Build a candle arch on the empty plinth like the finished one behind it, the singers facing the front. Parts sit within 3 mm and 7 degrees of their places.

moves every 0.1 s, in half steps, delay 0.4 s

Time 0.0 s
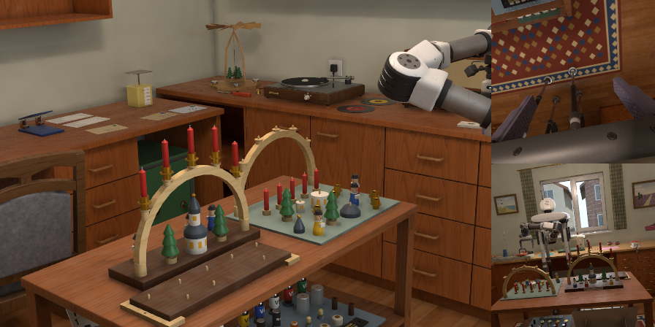C516 R655607690500600501563499577110e583561637

hold
B504502502
B513506506
B525511511
B537516516
B547520520
B553524523
B555525524
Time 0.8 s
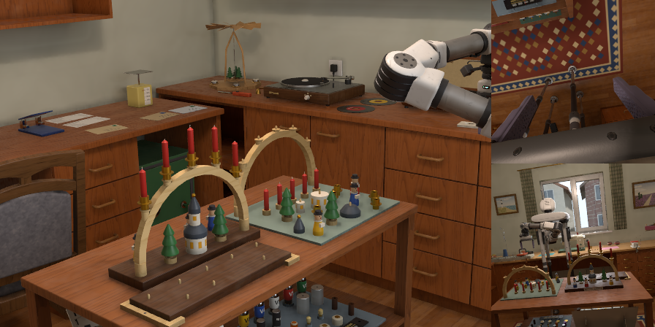C516 R648607690500600501562499579110e577561636

B554525524
B551523522
B544520520
B535515516
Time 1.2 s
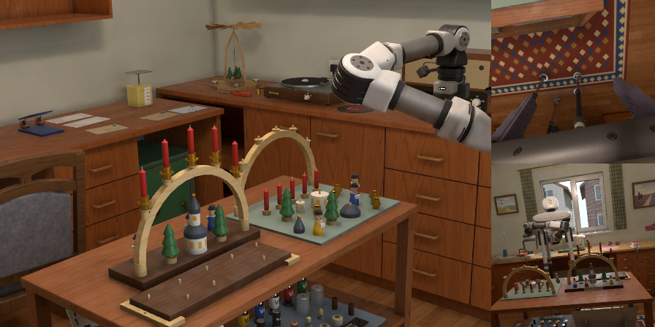C516 R616607692500600501557499582110e550561633

B524510511
B512505505
hold
hold
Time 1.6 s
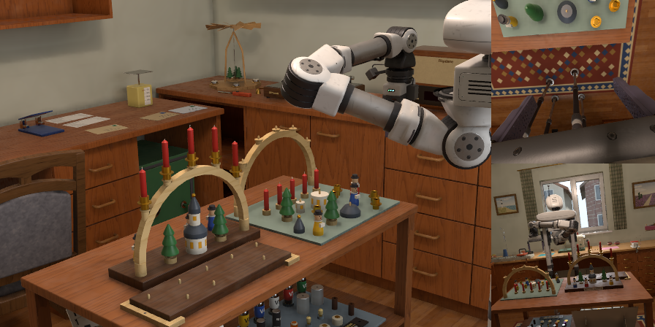C516 R588607691501600501551499586110e525562628

hold
hold
hold
hold
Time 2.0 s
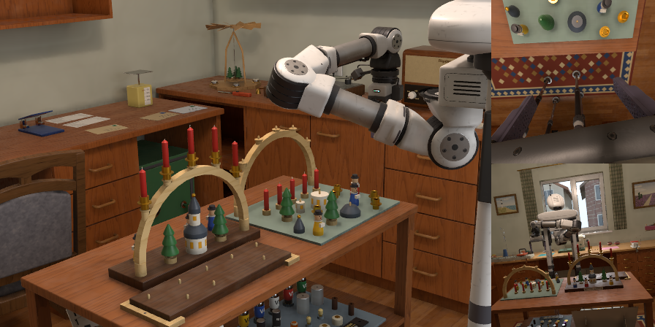C516 R584607691500600501551499586110e522562628

R500494504500496500500
R497492512500488500460
R491506528500470500460
R487524545500454500460
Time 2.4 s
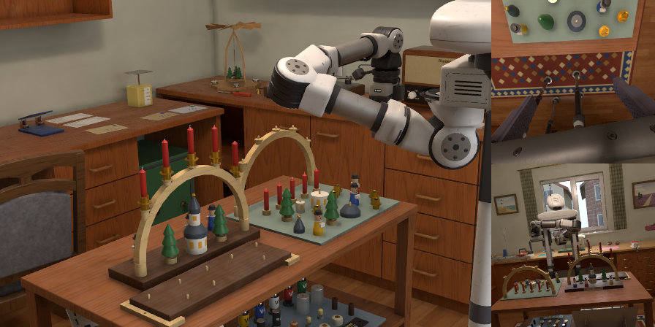C516 R584607691500600501551499586110e522561628

R482546563500446500500e501510537
R478562573500444500460e498534554
R478572573500446500460e499534553
R480576572501450502469
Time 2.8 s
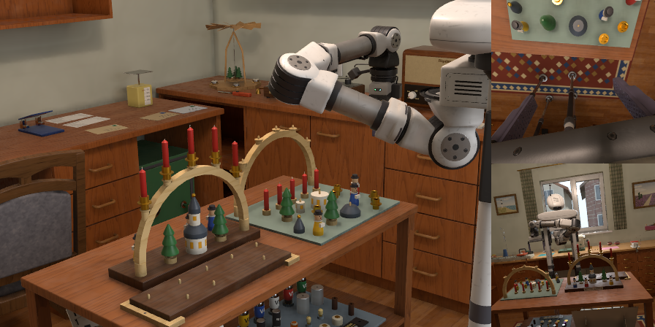C516 R583609697500600500531500595095e523559630

R481576570501452502500
R480578568501452502500
R481580565503452501500
R482580563503452501500
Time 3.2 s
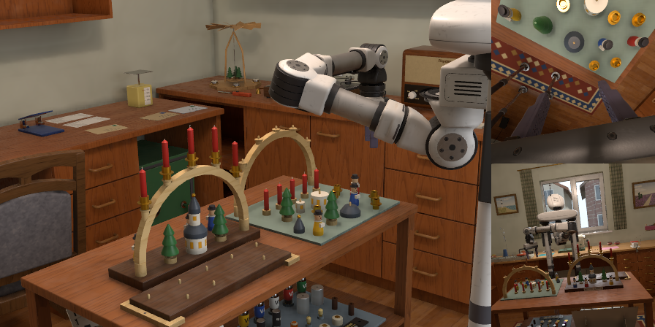C516 R578624712500600499491501600070e523565641

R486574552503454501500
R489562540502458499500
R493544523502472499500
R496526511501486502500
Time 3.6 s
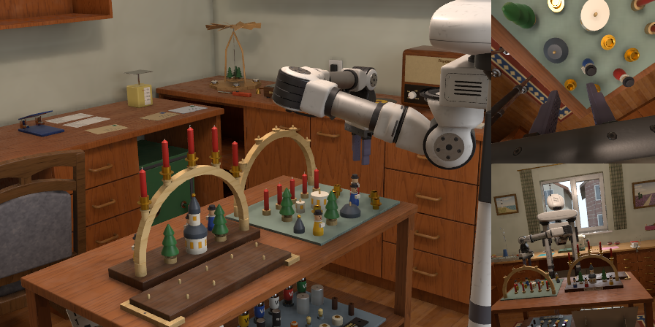C516 R573641726500600500456500590039e525571652

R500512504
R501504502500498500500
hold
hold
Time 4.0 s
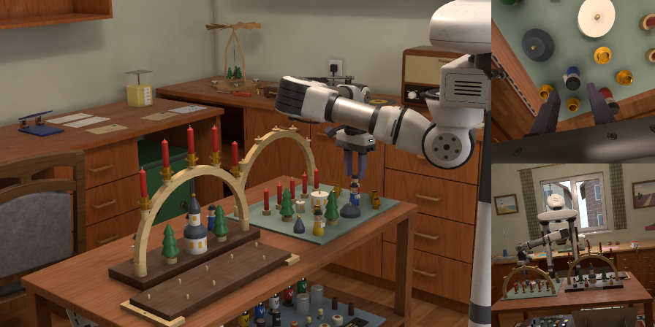C516 R572651732500600500437500578039e526575657

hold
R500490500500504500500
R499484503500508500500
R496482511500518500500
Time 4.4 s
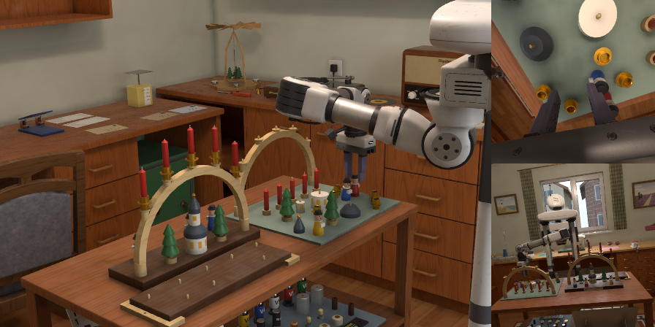C516 R572652732500600500437500577039e527576657

R493484518500526500500
R490490526500532500500
R488498532500534500500
R488506532500534500500
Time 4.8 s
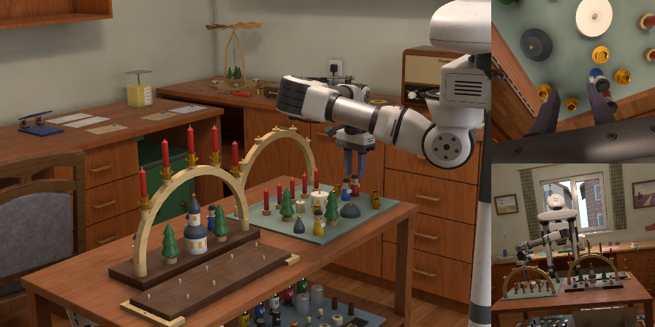C516 R571649733500600500442500582039e527575658

R489510529500534500500
R491512524500530500500
R495512518500524500500
R496510511502516499500
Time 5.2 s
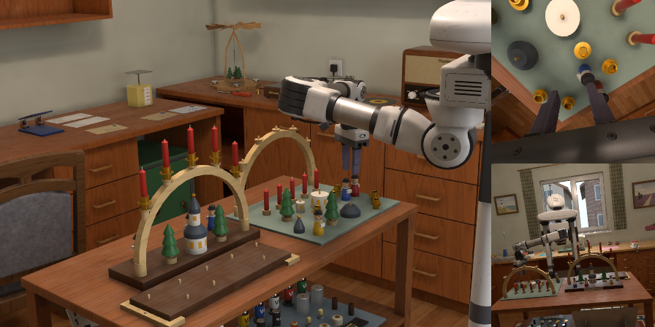C516 R569648739500600500461500592039e528576660

R497508503502510499500
R498504501500504500500
R500502500
hold
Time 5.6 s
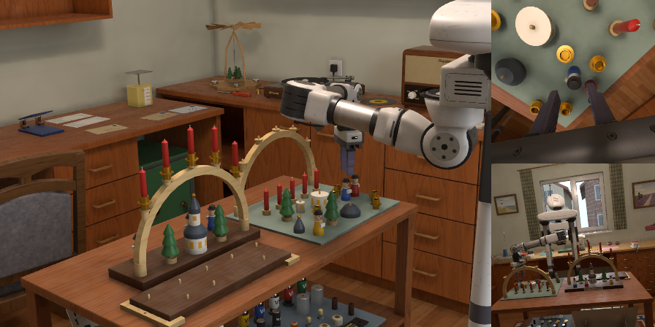C516 R567651744500600500482500598039e529579664

hold
R498514501
R498530501
R498538501
R498538501
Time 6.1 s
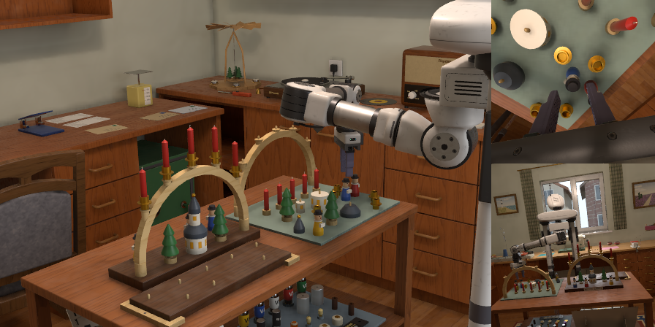C516 R567651744500600500484500599039e529580664

R500532500
R500524500
R500514500
hold
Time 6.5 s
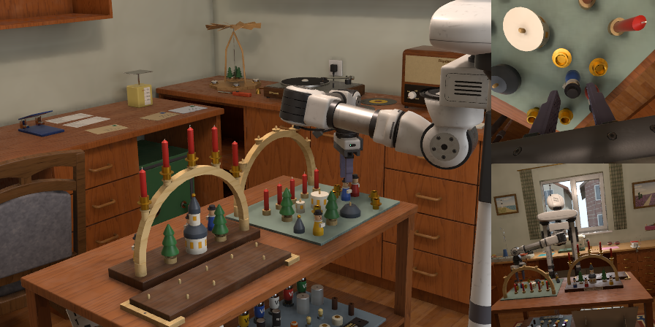C516 R567658744500600500484500599039e529583664

hold
R500498500500500500461
hold
hold
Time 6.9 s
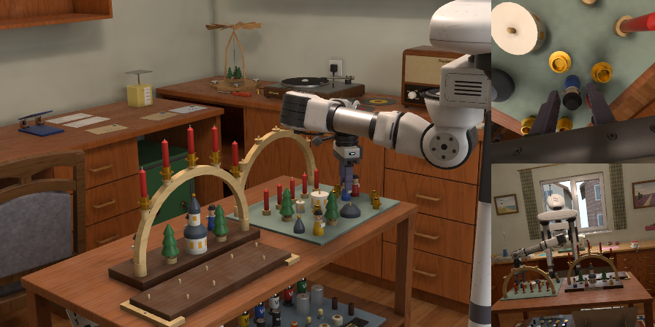C516 R567662744500600500484500599039e529585665

hold
hold
hold
hold
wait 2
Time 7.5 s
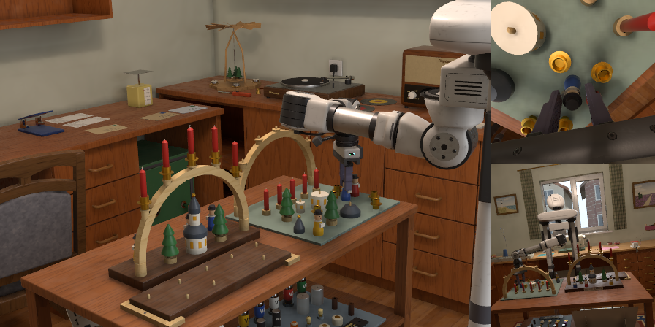C516 R567662744500600500484500599027e529585665

hold
R500486500
R499470498
R492452488
R483442472
R466444447
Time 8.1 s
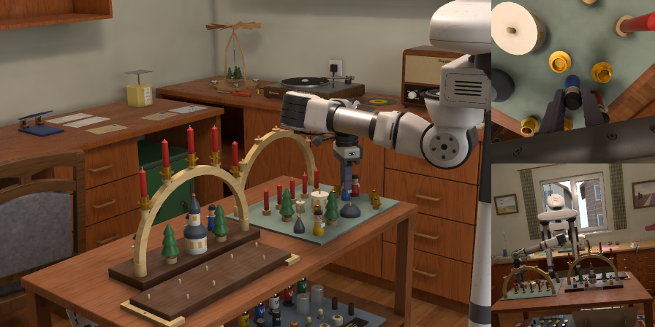C516 R567661744500600500484500599023e529585665

R451454425500498500500
R443464416500496500500
R441474412
R443480411497498499500
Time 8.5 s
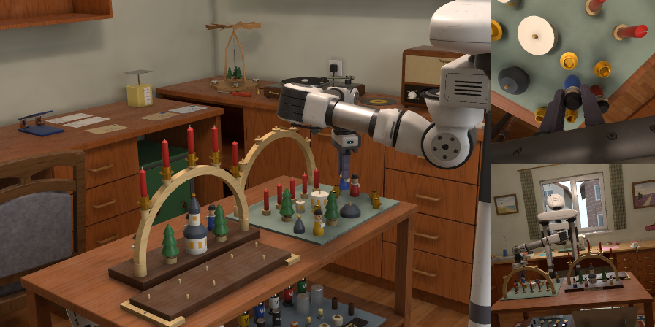C516 R563649738500600500484500599023e526578657

R442482410497498499500
R440484410498496501500
R440488410
R440490410500498500500
